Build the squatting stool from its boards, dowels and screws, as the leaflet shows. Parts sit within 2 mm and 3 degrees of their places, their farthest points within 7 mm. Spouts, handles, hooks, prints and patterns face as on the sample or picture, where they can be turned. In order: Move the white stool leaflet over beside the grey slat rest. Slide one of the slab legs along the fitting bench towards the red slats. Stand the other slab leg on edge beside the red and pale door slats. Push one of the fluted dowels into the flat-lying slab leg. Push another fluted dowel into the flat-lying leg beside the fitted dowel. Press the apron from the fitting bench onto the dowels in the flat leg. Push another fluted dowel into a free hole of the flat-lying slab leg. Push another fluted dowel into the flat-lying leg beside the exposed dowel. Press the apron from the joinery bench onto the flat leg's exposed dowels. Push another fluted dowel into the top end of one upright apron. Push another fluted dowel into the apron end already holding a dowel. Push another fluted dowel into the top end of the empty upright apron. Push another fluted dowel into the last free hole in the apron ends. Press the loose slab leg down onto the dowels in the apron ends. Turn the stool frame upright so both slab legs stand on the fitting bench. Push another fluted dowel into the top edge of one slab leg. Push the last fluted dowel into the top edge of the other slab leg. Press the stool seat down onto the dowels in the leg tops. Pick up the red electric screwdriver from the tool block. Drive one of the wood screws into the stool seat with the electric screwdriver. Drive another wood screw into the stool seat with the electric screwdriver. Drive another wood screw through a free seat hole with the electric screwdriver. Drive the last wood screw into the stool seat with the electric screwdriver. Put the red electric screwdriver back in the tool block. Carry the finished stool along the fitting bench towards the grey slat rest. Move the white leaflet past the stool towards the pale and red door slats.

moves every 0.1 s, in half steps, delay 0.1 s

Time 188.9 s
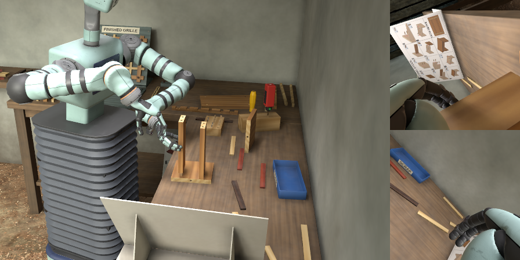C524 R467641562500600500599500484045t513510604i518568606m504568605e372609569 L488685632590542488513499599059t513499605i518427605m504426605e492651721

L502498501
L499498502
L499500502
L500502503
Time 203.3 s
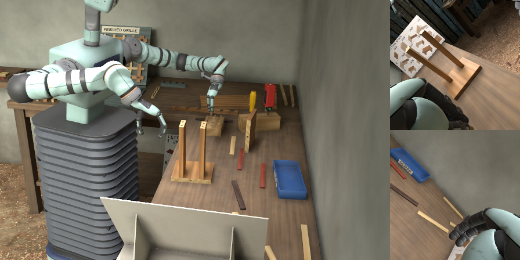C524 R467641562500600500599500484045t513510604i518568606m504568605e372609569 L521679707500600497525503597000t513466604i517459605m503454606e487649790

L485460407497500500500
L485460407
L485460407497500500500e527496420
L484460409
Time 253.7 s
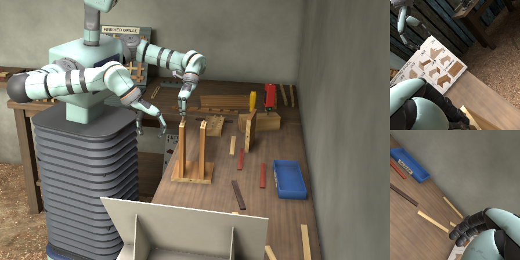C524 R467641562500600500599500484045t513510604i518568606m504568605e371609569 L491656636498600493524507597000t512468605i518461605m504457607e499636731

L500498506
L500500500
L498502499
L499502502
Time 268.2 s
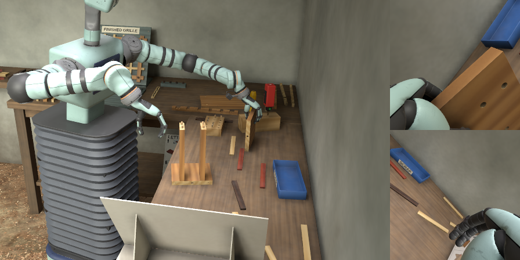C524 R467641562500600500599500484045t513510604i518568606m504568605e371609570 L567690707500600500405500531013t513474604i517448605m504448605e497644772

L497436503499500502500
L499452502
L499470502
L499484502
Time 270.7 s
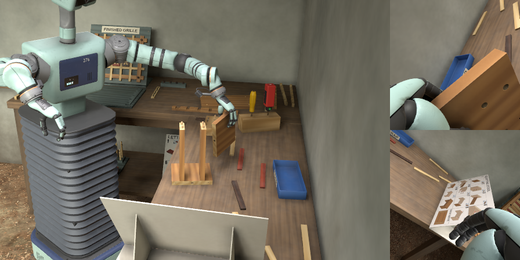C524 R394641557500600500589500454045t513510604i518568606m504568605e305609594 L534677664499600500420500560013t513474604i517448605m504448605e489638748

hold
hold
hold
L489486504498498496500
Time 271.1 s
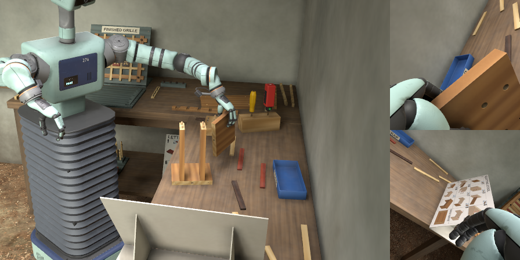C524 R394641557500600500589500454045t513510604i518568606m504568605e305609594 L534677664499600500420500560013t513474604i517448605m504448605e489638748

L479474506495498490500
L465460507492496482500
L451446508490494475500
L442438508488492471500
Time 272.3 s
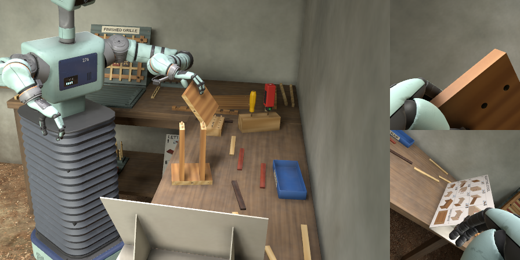C524 R394641557500600500589500454045t513510604i518568606m504568605e305609594 L504644666558580481430560540013t513474604i517449605m504448605e490636753

L461470487489490467500
L466480481488490465500e491526450
L470488477486490467500
L477496472486492467500
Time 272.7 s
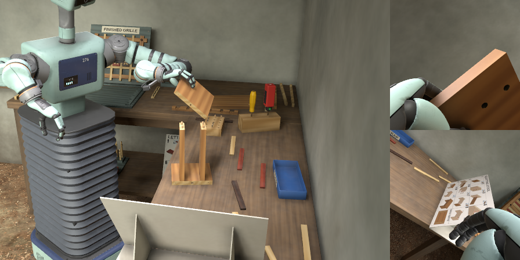C524 R394641557500600500589500454045t513510604i518568606m504568605e305609594 L497638662577561480445579528013t513474604i517449605m504448605e488643742

L482504469486492467500
L486510464486492467500
L490516462486492467500
L492516461486492467500
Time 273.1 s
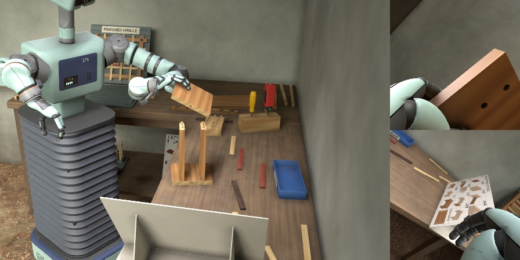C524 R394641557500600500589500454045t513510604i518568606m504568605e305609594 L494640653591537481466592517013t513474604i517449605m504448605e484648732

L492516461486492467500
L492516461486492467500
L492518464486492467500e466528454
L492534472490494472500e461540466
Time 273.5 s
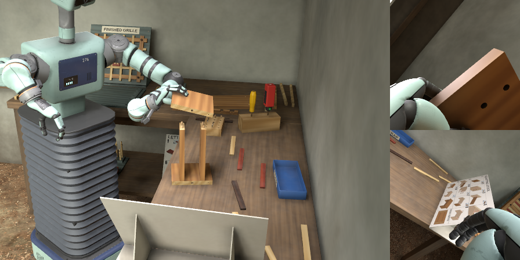C524 R394641557500600500589500454045t513510604i518568606m504568605e305609594 L492643644598510485490599505013t513474604i517449605m504448605e479652721

L495550482493496481500e462546477
L497544492e469538489
L500530500498500499500
L499512504
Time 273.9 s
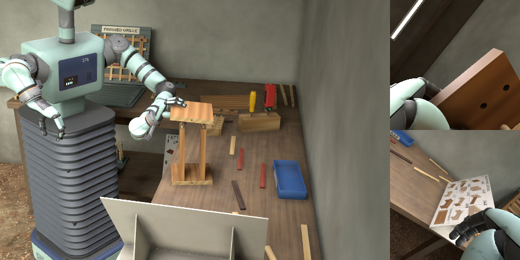C524 R394641557500600500589500454045t513510604i518568606m504568605e305609594 L491653640599498488502600501013t513474604i517449605m504448605e471662716

L499502504
hold
L500496503
hold
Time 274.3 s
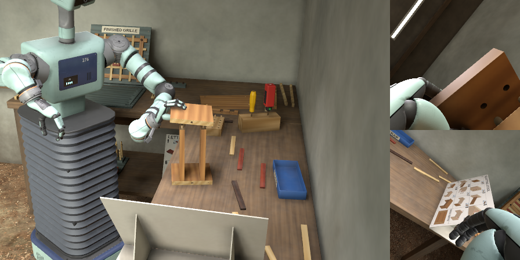C524 R394641557500600500589500454045t513510604i518568606m504568605e305608594 L491654640599498488502600501013t513474604i517449605m504448605e470663716

hold
L500494506
L502494507
hold
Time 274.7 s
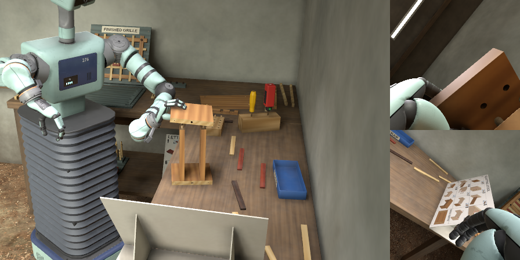C524 R394641557500600500589500454045t513510604i518568606m504568605e305609594 L491654640599498488502600501013t513474604i517449605m504448605e470663716

L500496503500500497500
hold
Lt503484495m499506497
L500500503497498497500
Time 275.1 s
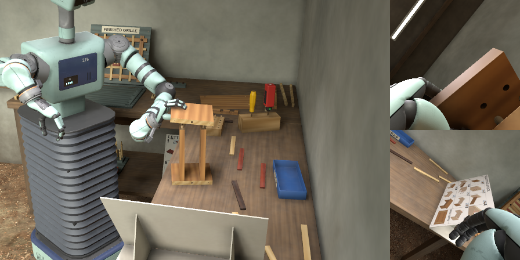C524 R394641557500600500589500454045t513510604i518568606m504568605e305609594 L492654640599497488503600501013t513474604i517449605m504448605e470663716

L500508503494498492500
L499512502492498488500
L500514500493496486500e475524489
L500510500494496489500
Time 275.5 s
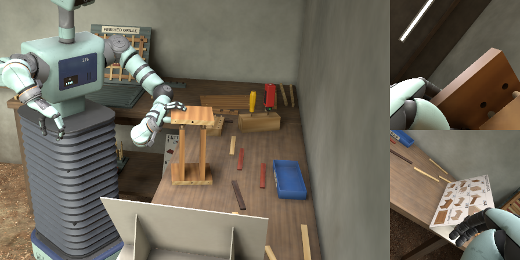C524 R394641557500600500589500454045t513510604i518568606m504568605e305609594 L492656640599491490509600497013t513475604i517449605m502449605e468665715

L500504503
L499498504
hold
hold
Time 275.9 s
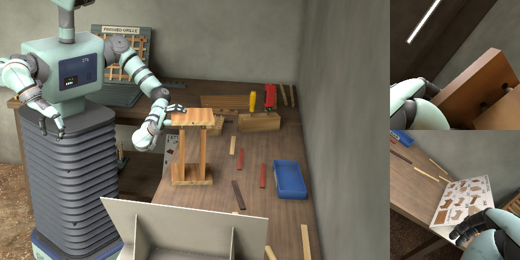C524 R394641557500600500589500454045t513510604i518568606m504568605e305609594 L492658640599487491512599495013t513475604i517449605m502449605e465668714

L499496504506500500500
L499496504511498499500
L499498504508498499500
hold
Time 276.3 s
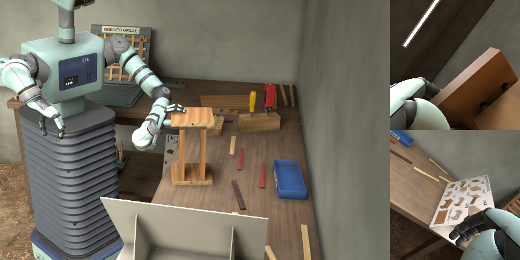C524 R394641557500600500589500454045t513510604i518568606m504568605e305609594 L492658640599488491512599500013t513475604i517449605m502449605e466667715

L499498504
L499498502
hold
L500498503
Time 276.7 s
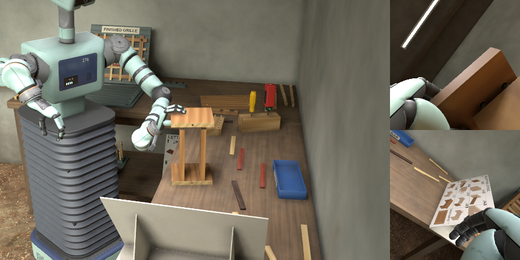C524 R394641557500600500589500454045t513510604i518568606m504568605e305609594 L491659640599488491512599501013t513475604i517449605m502449605e466667715

L502498504
L502498504t501484495i500509497m501505498
L500498506503500500500
L499498504508500499500
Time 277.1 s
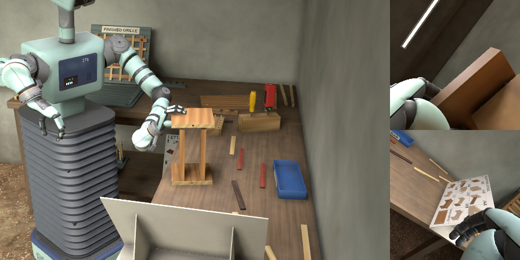C524 R394641557500600500589500454045t513510604i518568606m504568605e305609594 L492659640599488491512599501013t513475604i517449605m503449605e466667715

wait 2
Lt500488497i500507498m500504499
L499496502t500496499i500502499m500501499
Lt500501500i500499500m500499500
Lt500501500m500498500
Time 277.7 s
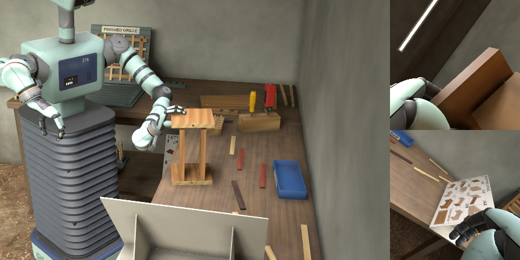C524 R394641557500600500589500454045t513510604i518568606m504568605e305609594 L492659640599488491512599505014t513476605i517448605m503449605e467667716

Lt500501500i500498500m500498500
Lt500501500i500497500m500497500
Lt500505499i500494500m500494500
Lt500511499i500489500m500489500
Li500490500m500490500
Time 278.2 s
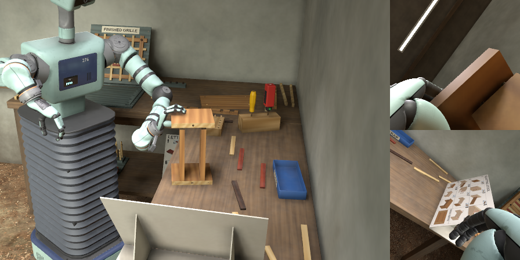C524 R394641557500600500589500454045t513510604i518568606m504568605e305609594 L492659640599488491513599505024t513480604i517443605m503443605e467667715

Lt500506500
Lt500501500
hold
L499496504
L490496505
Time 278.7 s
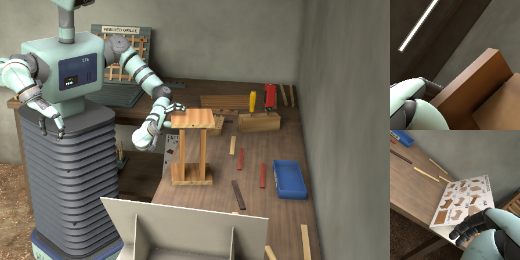C524 R394641557500600500589500454045t513510604i518568606m504568605e305609594 L492659640599488491513599505039t513487604i518435605m503435605e467667715

L476498506
L454498507
L438496510500500500500
L431496509
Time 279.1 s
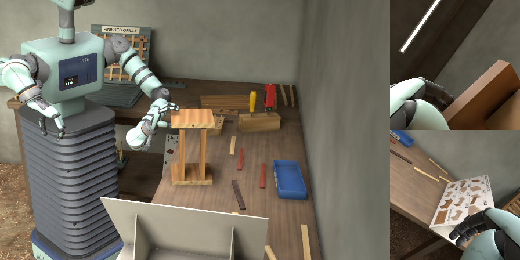C524 R394641557500600500589500454045t513510604i518568606m504568605e305609594 L484659640599488491512599505039t513487604i518435605m503435605e466669716

L431496509500500500500
L451496508
L471496506
L488498505
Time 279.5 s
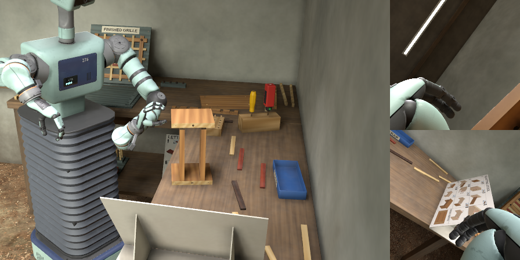C524 R394641557500600500589500454045t513510604i518568606m504568605e305609594 L471659642599488491512599505039t513487604i518435605m503435605e461673715

L497498503
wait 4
L500498503
hold
hold
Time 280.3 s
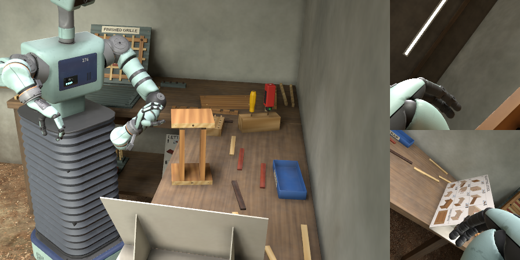C524 R394641557500600500589500454045t513510604i518568606m504568605e305609594 L470659642599488491512599505039t513487604i518435605m503435605e460673714

hold
R511496509 L499494504500502503500
R527498518503502497500 L500492506501504508500
R549498532504504495500 L502486510502508515500
R570498542504506493500 L504480514504512522500
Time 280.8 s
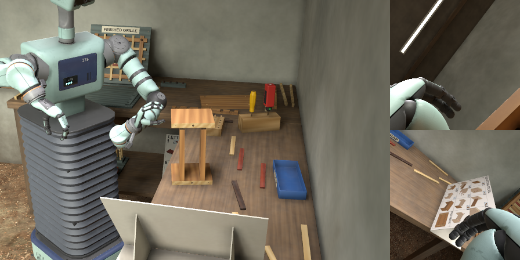C524 R398641559501600502588500453045t513510604i518568606m504568605e307610593 L470659642599493488508600505039t513487604i518435605m503435605e461673715

R584500550505506491500 L505478515505514528500
R589500553506506490500 L505476515505514531500
R590500555506508490500 L504476517505514531500
R590500555508508491500 L504474517505514531500
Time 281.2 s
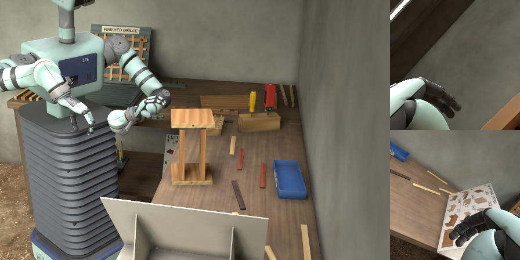C524 R417642570508600506586496449045t513510604i518568606m504568605e319614588 L471655644596516478486599510039t513487604i518435605m503435605e466671720

R590500555506508490500 L505474515505514531500
R590500555506506490500 L505476515505516531500
R590500555506506490500 L508476515503516530500e517490517
R590500555506508490500 L509476514503514530500e515490513
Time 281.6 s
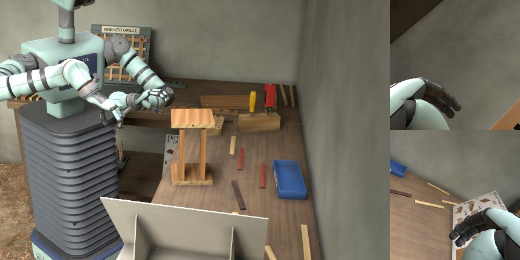C524 R438643581515598511582494444045t513510604i518568606m504568605e337617586 L472651647586539468464592517039t513487604i518435605m503435605e469671724

R589500553506508490500 L513480509505514531500e512492513
R589502553506508490500 L519482503505516531500e512490513
R589500553506506490500 L523482498505516531500e515486513
R590502552506506490500 L528484495505514531500e516482512
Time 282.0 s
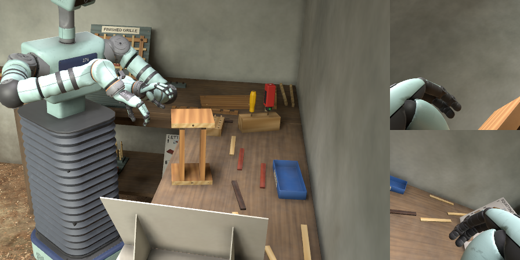C524 R458644593522596515578491438045t513510604i518568606m504568605e356620588 L476648647570560460446580526039t513487604i518435605m503435605e472669727

R590502552506508490500 L532486491505514531500e519478511
R589502553506508490500 L536488486505516531500e524474513
R589502553506508490500 L540490482504516532500e525470514
R589500551505508488500 L545492478504516532500e526466512
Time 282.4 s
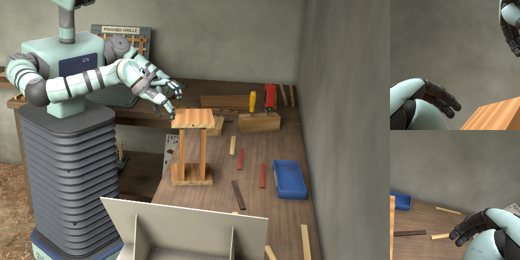C524 R479645605530594519574490434045t513510604i518568606m504568605e374621596 L483646644548576456432564536039t513487604i518435605m503435605e476664730

R583500548505506488500 L548494475505516531500e525462511
R571502543506506490500 L551494472505516531500
R550498531504506493500 L552494471505516531500
R530500518501504496500 L551496472505514531500
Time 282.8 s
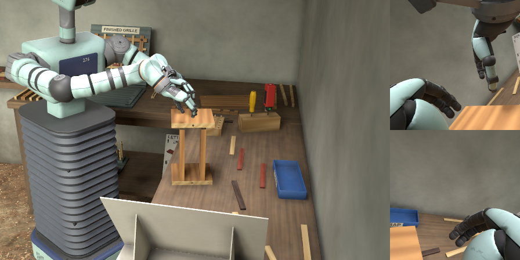C524 R497645615537591521570488430045t513510604i518568606m504568605e390622608 L493646638522587455423544547039t513487604i518435605m503435605e481656732

R512498508 L549494471505514531500
L550496470503516530500
L548498473503514527500
R496496499501500498500 L542498476503512524500
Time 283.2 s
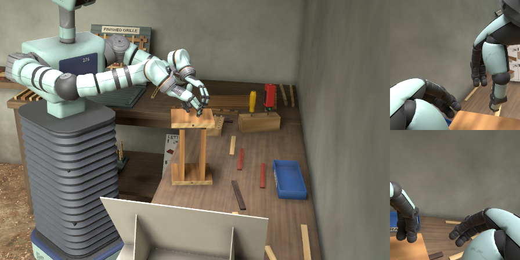C524 R500645617538590521569487429045t513510604i518568606m504568605e394622612 L504646632496590457421523557039t513487604i518435605m503435605e483649730

L529498482503508518500
L514496491502504510500
L505496497500502503500
hold
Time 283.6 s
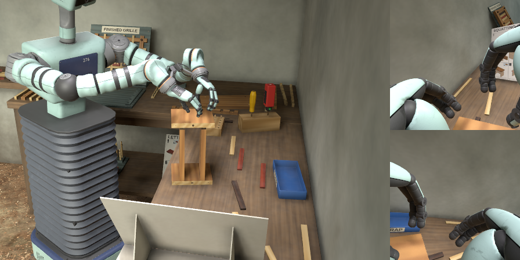C524 R500645617538590522569488429045t513510604i518568606m504568605e394622612 L510645628482590460423513562039t513487604i518435605m503435605e484644725

hold
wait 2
L496498499
R496496499 L494498498
hold
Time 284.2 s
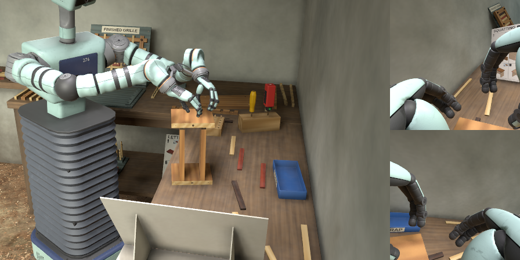C524 R500645617539590522569488429045t513510604i518568606m504568605e394622612 L510646628482590459423513562039t513487604i518435605m503435605e484644725

hold
hold
R494508500 L497506503
R494520500 L497518503502500501500
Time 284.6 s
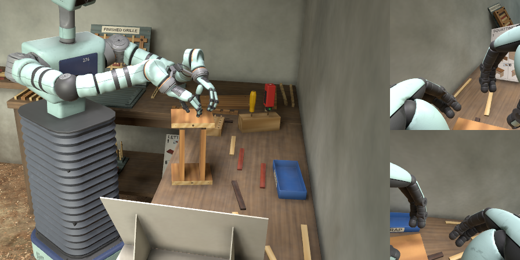C524 R500646617539590522569487429045t513510604i518568606m504568605e394622612 L510646628482590459423513562039t513487604i518435605m503435605e483644725

R494530500 L496530502
R493538502498498499500 L496536502
R495532503 L496530502
R495520503500500500500 L496520502
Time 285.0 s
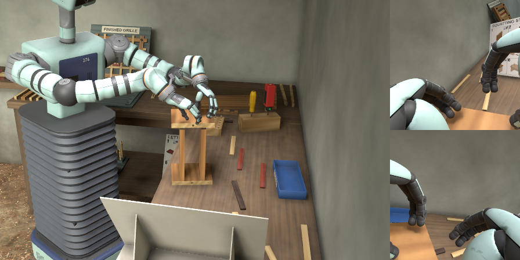C524 R500653617539590521570487429045t513510604i518568606m504568605e392626611 L509653628482590460423512562039t513487604i518435605m503435605e483648726

R495518503 L495516503
R497522503 L496520502t499501501
R502526501 L498524499t498504501
R503530500t497494501 L500530497
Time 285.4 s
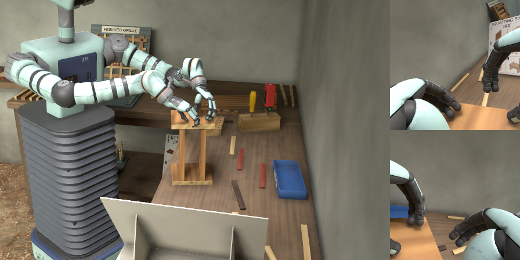C524 R498655617539590522570487429039t515516603i518568606m504568605e392628611 L508655630482590459423512562034t515482603i518435605m503435605e482650727

R503532500t496492502 L501532496t497508501
R506534500t495490502 L500534494t496510502
Rt493487502 Lt495512502m500500501
R511532499t492485502 L504532493503500500500t494515502m500502501
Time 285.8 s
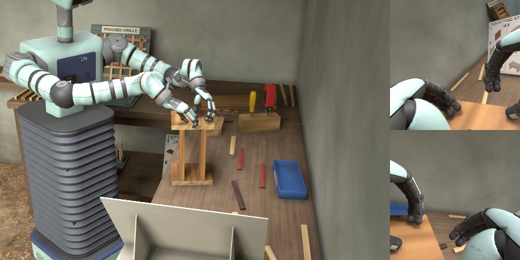C524 R497656618539589523570487429035t518520603i518568606m504568605e392630611 L508656630482590459423513562032t516478603i518435605m503432605e482651728

Rt491482501 Lt494518502
Rt489480501 Lt493519502m500503501
R513530498t488478500 L504532490t492521502m500503501
R513520498t487477500 L504522490t491522501m500503501
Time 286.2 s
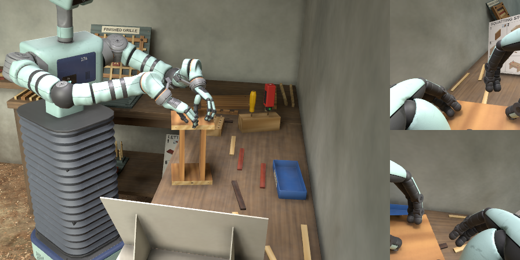C524 R497656618539589523570488429035t517520604i518568606m504568605e392630611 L508656630483590459423513562032t516479603i518435605m504433605e482651728

R513506498t487475499 L505506488t491523500m500503500
R511480496t487475498e506478502 L505480488t490524499
R506454500t488478497 L502454494t491521499m500499500
R497444503t493490498 L496444502t496508499
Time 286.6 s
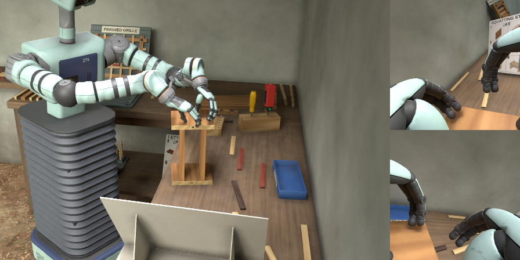C524 R500654616538590522570489429055t507500604i518568606m504568605e393627611 L510654628481590461423511562049t509498604i518435605m504436605e482649726

R492452506t505509501 L490452505t504490501m500498500
R492476503t508515502 L493474505t506485501
Rt508514501 Lt505487500
hold
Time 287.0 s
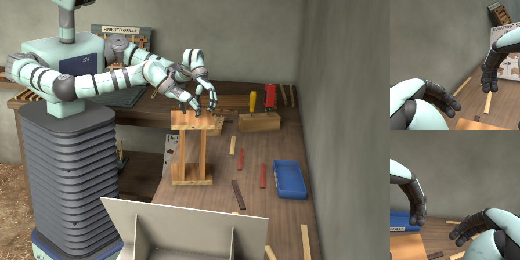C524 R499646617539590521569487429050t510505604i518568606m504568605e393623611 L509646629482590460423512562044t511491605i518435605m504434606e484644725

R500500500t502504500
L497498500
hold
R495496503 L495496503
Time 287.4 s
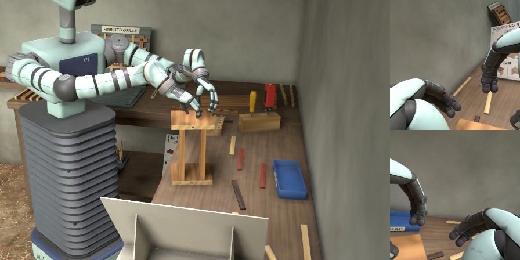C524 R500647617539590522570487429045t512510604i518568606m504568605e393623611 L510646628482590460423512562040t512487604i518435605m504434606e484644725

R495496503
R496498502
L497498500
hold
hold
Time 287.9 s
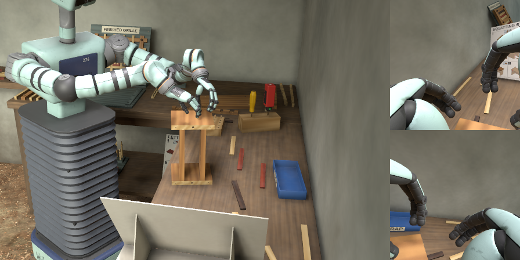C524 R499646617539590521570487429044t512511604i518568606m504568605e393623611 L509646629482590460423512562040t512487604i518435605m504434606e484644725

B501500503
B503502513
B506504526
B508505539
